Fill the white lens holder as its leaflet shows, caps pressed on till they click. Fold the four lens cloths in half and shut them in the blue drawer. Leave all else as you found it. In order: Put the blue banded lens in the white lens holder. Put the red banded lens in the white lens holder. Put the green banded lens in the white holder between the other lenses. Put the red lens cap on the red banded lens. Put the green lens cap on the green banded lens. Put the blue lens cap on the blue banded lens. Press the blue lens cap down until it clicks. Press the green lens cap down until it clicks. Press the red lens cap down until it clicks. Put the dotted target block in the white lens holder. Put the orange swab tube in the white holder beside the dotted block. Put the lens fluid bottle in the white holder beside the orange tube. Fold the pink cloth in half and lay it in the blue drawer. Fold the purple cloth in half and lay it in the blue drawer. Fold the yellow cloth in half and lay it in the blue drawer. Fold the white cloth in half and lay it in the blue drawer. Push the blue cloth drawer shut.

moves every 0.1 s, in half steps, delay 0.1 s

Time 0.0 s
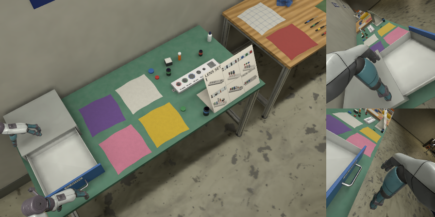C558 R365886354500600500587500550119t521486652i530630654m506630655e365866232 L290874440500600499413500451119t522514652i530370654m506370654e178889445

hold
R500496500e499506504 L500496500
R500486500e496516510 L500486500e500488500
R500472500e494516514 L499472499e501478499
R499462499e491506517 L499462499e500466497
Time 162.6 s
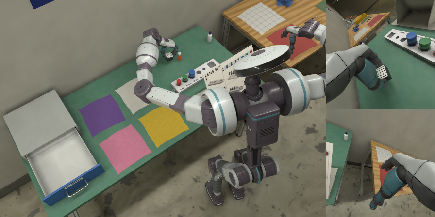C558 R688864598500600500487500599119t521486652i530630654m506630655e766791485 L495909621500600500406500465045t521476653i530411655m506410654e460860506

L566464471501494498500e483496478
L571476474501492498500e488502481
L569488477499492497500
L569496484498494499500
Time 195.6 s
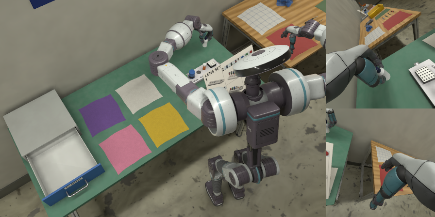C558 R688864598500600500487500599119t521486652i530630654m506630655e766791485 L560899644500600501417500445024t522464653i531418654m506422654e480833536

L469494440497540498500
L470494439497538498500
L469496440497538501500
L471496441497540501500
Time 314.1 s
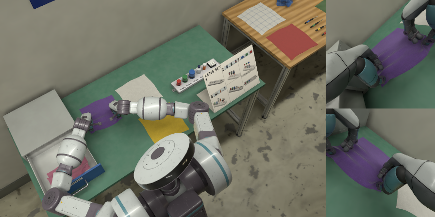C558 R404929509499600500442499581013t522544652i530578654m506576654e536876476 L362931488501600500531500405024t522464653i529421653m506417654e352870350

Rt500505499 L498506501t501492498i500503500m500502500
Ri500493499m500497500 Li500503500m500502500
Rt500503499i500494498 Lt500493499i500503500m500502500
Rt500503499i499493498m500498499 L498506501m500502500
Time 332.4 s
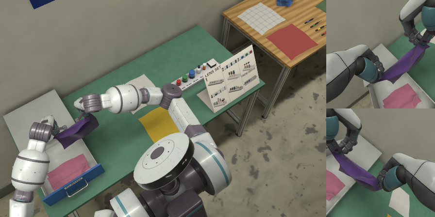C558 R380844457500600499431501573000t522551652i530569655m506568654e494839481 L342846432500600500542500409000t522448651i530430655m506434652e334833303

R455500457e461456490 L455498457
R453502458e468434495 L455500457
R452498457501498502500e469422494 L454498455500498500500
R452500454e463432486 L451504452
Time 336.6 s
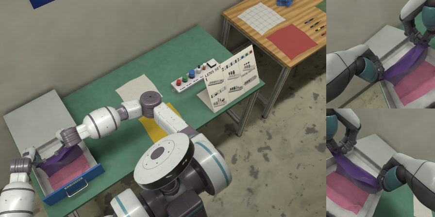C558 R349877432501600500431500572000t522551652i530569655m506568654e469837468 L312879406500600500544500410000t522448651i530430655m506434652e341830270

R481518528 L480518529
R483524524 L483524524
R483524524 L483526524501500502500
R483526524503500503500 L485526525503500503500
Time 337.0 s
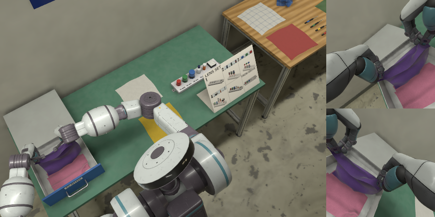C558 R345881439501600500431501572000t522551652i530569655m506568654e469838467 L307883413501600500544499410000t522448651i530430655m506434652e339834277

R483528524 L483528524503500503500
R485528523504500505500 L485526523504500505500
R486528521505500503500e500506500 L485528523505500503500
R488528520505500503500 L486528521505500503500
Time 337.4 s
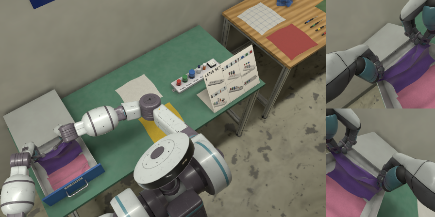C558 R341887444499600502431498572000t522551652i530569655m506568654e469841466 L304888418499600501544502410000t522448651i530430655m506434652e339838281

R487528518505500503500 L487530518505500503500
R487530518 L487530518505500503500
R487530518503500503500 L487532518504500505500
R487532518504500505500 L487530518504500505500
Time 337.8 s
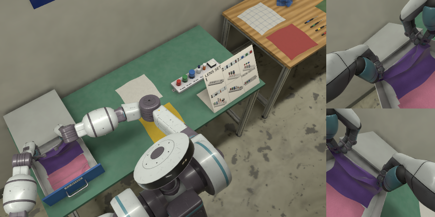C558 R339893448498600505431495572000t522551652i530569655m506568654e468843466 L301895422497600505544506410000t522448651i530430655m506434652e338842284

R488532517505500503500 L489532519504500502500e500510513
R491530515505500503500 L490530516504500502500
R492524512 L489526512
R493520508 L495520507503500503500
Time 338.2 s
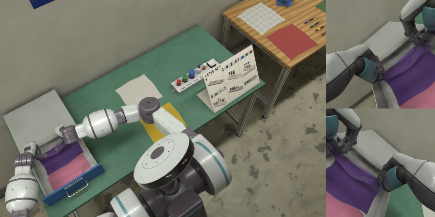C558 R336899452496600508431491572000t522551652i530569655m506568654e468846464 L298901426495600507543509410000t522448651i530430655m506434652e338844287

R497512505501500502500 L497510505
L500504503
R501502502
L500500500
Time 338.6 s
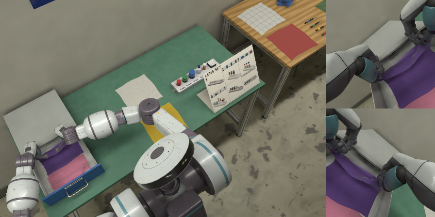C558 R335902453495599509431490572000t522551652i530569655m506568654e468848464 L297904427494599508543510410000t522448651i530430655m506434652e339846288

hold
hold
hold
hold
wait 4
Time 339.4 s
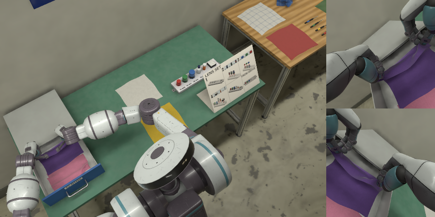C558 R335902453494599509431490572000t522551652i530569655m506568654e468848464 L297904427494599508543510410000t522448651i530430655m506434652e339846288

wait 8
R500504500 L500504500
R500508503501500502500e501498502 L501508502503500500500
R500516503503498503500 L503516503504498502500
R501520504505496503500 L504520502505498503500
R506526501505496503500 L509526498505498503500
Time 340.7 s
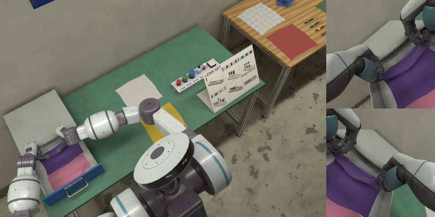C558 R335905454493599510431488571000t522551652i530569655m506568654e469848464 L298906428493599510544512411000t522448651i530430655m506434652e339846288

R507526497 L509526492504498502500
R511530491501498502500 L513526487503496500500
R513530487501498502500 L515526483
R516528485501498502500t501515495i500488496m500495498e511512504 L516526482501498502500
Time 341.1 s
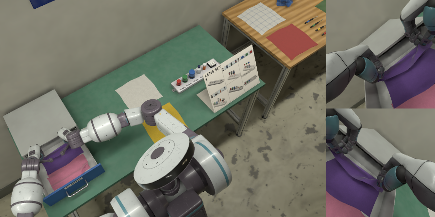C558 R337910453491599512430485569000t522551652i530569655m506567654e471851464 L300911426492599513546515412000t522448651i530430655m506434652e340848285

R516526485t501516494i500487495 L515524480
R515522483 L516524482501500502500
R515524480500500500500t502517494i499487495m501494498 L516524482
R513522484m501494497 L515522483501500502500
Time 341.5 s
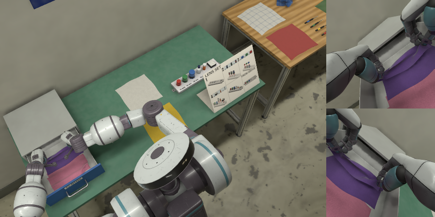C558 R340915449490599513429484569000t521551652i530568654m505567654e473854465 L303916422490599513546516413000t522448651i530430655m506434652e341848281

R511518486501500502500t502517493m501494497 L511516486
R508512488t502518493i499487495 L507512489
R504506492 L505508493
R502502496
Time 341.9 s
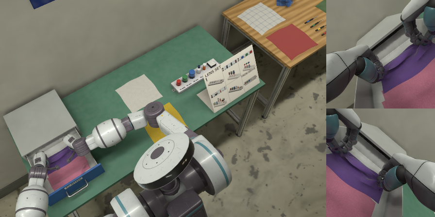C558 R342918446489598514430483569000t521551652i529568654m506566654e474857464 L305919419490598514546517413000t522448651i530430655m506434652e342848278

R502502499
hold
hold
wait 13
R497494503 L497494503
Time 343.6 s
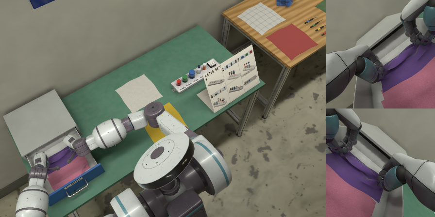C558 R342919446489598514430483569000t521551652i529568654m506566654e475858464 L306920419490599514546517413000t522448651i530430655m506434652e342848278

R494486505499500498500 L494486505499500498500
R490472510496500495500e490476503 L490474510497502497500
R489460512495502494500e488468504 L487462513493502495500
R490448510492502493500e487466506 L487450513492502493500
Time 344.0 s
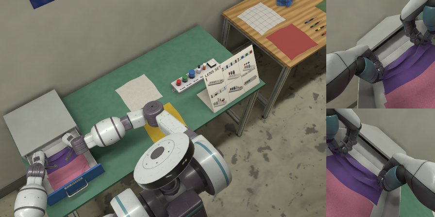C558 R341915448491599512429485569000t521551652i529568654m506566654e474856465 L304916420491599513545515412000t522448651i530430655m506434652e342848279

R494444505492502493500e488468504 L491444508492502493500
R500440497493502495500e492468506 L497440497493504495500
R504438486493502495500e494470505 L503438487495502497500
R511440481493502495500e495472507 L508440481493502495500
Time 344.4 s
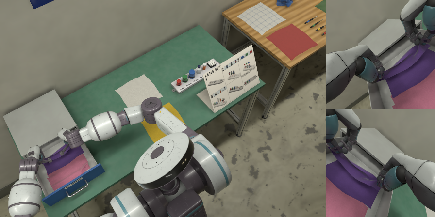C558 R340903448495600507430492571000t521551652i529568654m506566654e471849466 L303904421495600508544509411000t522448651i530430655m506434652e340844282

R512442477493502495500e497474505 L512442480493502495500
R514444476e497474505 L512444477495502497500
R514446473496502495500e495476504 L514446476495502497500
R519450469496502495500e495478504 L516448472
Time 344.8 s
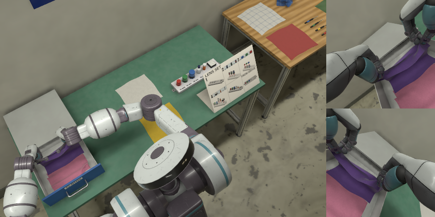C558 R343891443498600504431496572000t521551652i529568654m506566654e470843467 L305893416498600504543504410000t522448651i530430655m506434652e339839279

R519450466e498478504 L519450469496500498500
R522452464497500497500e500482503 L521452465496500498500
R524458463497500497500e497482503 L524456463496502495500
R525460461497502497500e497482503 L524460460497502497500
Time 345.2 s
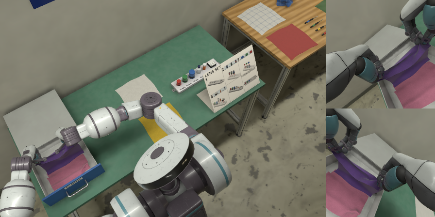C558 R348881435499600501431499572000t521551652i529568654m506566654e470839468 L309882410499600501543502410000t522448651i530430655m506434652e340833273

R526464459e496484501 L524464460
R524468460e497488500 L525468461
R522476464e497492500 L524476466
R515482475e497494500 L515484475
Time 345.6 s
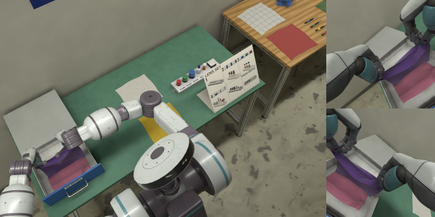C558 R353874427500600501432499573000t521551652i529568654m506566654e469836468 L315875401499600501542501409000t522448651i530430655m506434652e342826265

R510490484e497496500 L510492484
Re500498500
hold
hold
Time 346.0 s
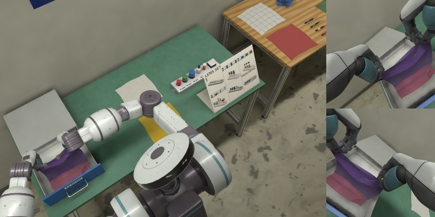C558 R355872424500600501432500573000t521551652i529568654m506566654e469835468 L317873399500600501542501409000t522448651i530430655m506434652e344823261

L500500500
hold
hold
R502506499 L502504499
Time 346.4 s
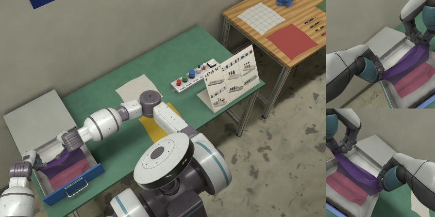C558 R355872424501600501432500573000t521551652i529568654m506566654e469835468 L317873399500600501542501409000t522448651i530430655m506434652e344823261

R502512496498502501500 L503512497500502500500
R503520495 L502520496
R502524499 L499522498
R493522513 L490520513
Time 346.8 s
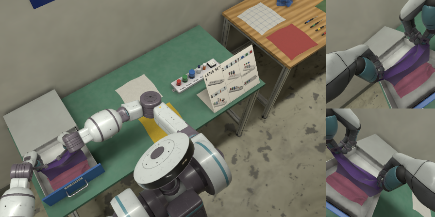C558 R355875424500600500432500574000t521551652i529568654m506566654e469837468 L317876398500600501541500409000t522448651i530430655m506434652e344823261

R480518529 L480518529
R475518539e501500502 L476518537
R476522537e501500502 L475522536
R478524533e503506500 L478526533498500501500
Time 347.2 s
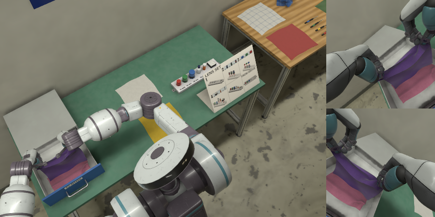C558 R351879429500600500432500573000t521551652i529568654m506566654e470838468 L313880404500600500541500409000t522448651i530430655m506434652e342827266

R480528529e502512496 L480526529
R482532525501500502500e502514496 L481530528501500502500
R482532525503500503500e502512499 L483530527
R483534527503500503500 L483534527504500502500m500502499
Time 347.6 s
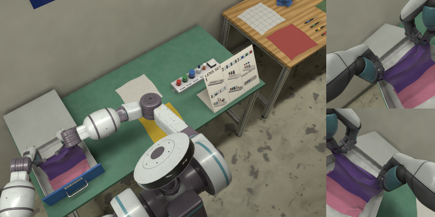C558 R347885435500600500432500573000t521551652i529568654m506566654e470840467 L309886410500600500541500409000t522448651i530430655m506434652e340833273

R481532528504500505500 L482532525505498503500e497514518
R481532528505500503500 L483532524504498505500
R483532524505498503500 L483532524504498505500i499515494
R485532525505498503500 L485534525505500503500
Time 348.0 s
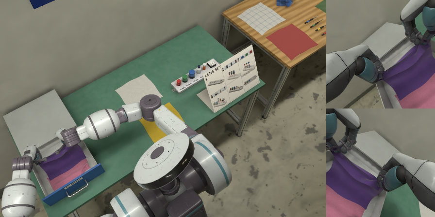C558 R343892441498600503432497573000t521551652i529568654m506566654e469843466 L305893415498600503542503409000t522448651i530430655m506434652e339837277

R485534525505500506500 L482534525507500505500
R483534527505500506500 L485534525507500505500
R483534524507500505500 L483534524507498505500
R483530527507500505500e497508497 L485532525507498505500
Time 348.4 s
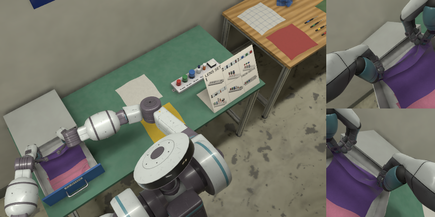C558 R340899447495600506432492573000t521551652i529568654m506566654e470846465 L302900421496600507542508410000t522448651i530430655m506434652e339841281

R483532524507498505500e497508497 L485532525507500505500
R486530524507498505500e499510496 L485530523507500505500
R487526518507500505500e501512494 L485526520507500505500
R491520515 L490520513505500503500
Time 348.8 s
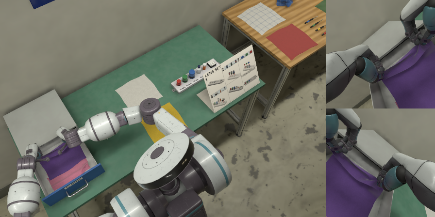C558 R336905452492599511432487572000t521551652i529568654m506566654e469848464 L298906426493599511542513410000t522448651i530430655m506434652e339846285

R495514507 L495512507
R498502504501498502500 L498502504
R498500501
Lt502487495i499514495m500501499
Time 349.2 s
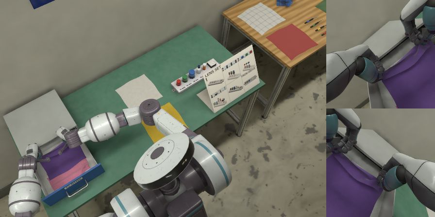C558 R335907453491599513432485571000t521551652i529568654m506566654e469849464 L297908427491599513542515411000t522448651i530430655m506434652e340848286

R498502501 Lt501491497i499511496m500499500
Rt502513495i500490496m500496498
Rt501510497i500492497m500497499 Lt501496499i500508498m500498501
Rt502512496i500491497 L498502501
Rt501510497i500492497
Rt502513495i500490496m500496498 Lt501493498i499508497
Rt501507498i500494498m500498499 Lt501491497i499509496m501500500
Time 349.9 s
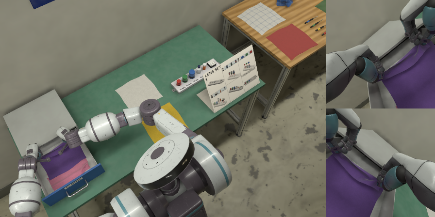C558 R335907453491599513431485571000t521551652i530568654m505566654e469850464 L297908427491599513542515411000t521449652i530431655m506434652e340848286

Lt501489496i499511496m500501500
Rt501510497i499493498m501497499 Lt502487495i499512495
Rt502512496i499491497m501496498 Lt502485495i499514495m500502499
Rt502514495i499489496 Lt502487495i499513495m500501499
Ri499490496m500496498 Lt502489497i500511496
Rt501512496i499491497 Lt502487495i500513495
Rt501508498i500494498m500498499 Lt502485495i499514495m500502500
Lt502483493i499516494m500503499
Rm500497499
Rt501509497 Lt502487495i499513495m500501499
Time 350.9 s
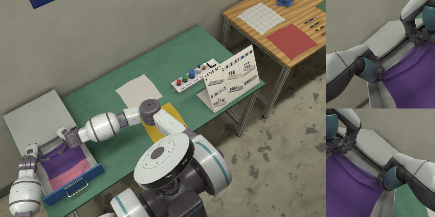C558 R335907454491599513432485571000t521550653i530568655m506566654e469850464 L297908427491599513542515411000t521448652i530431655m506434653e340848286

R502502499i499493498 L502502499t501494498i499508497m500499500
R503504497 L503506497500498500500
R507510492 L507510492
R513514487t501510497i500493497 L511514486500498500500
R516518482i500492497 L516516482500498500500i499509497
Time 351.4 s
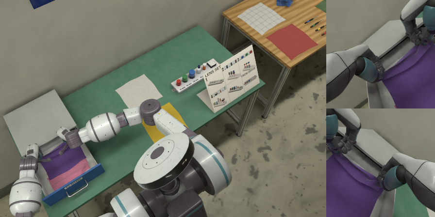C558 R336908453491599512432485571000t521550653i530567655m506566654e470850464 L298909427491599513543515411000t521448652i530431655m506433653e340848286

R518520481499498498500t502511496m501496498 L519520479t501493498
R519522479 L521522478499498498500
R522522480t502511496e511508504 L521522478t502492498i499510497
R521520478499500498500t501512496i499491497 L520520476496498498500
